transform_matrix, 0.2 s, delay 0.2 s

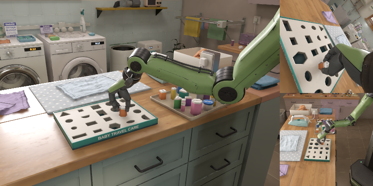R 579 -341 55, -16 -16 -97, 95 -29 -10, 21, tips 15 29 124, 24 65 125, 6 64 125, -10 42 56. Base. Camera 338 451 467, 20 -90 -39, -97 -22 2
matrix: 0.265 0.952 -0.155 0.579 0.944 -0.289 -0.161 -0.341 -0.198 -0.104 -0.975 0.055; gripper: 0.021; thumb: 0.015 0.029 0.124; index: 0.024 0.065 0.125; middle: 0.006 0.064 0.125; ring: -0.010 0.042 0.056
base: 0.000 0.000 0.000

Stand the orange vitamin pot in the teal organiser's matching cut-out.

matrix: 0.257 0.954 -0.154 0.579 0.946 -0.281 -0.162 -0.341 -0.198 -0.104 -0.975 0.045; gripper: 0.006; thumb: 0.016 0.040 0.122; index: 0.023 0.059 0.123; middle: 0.006 0.059 0.123
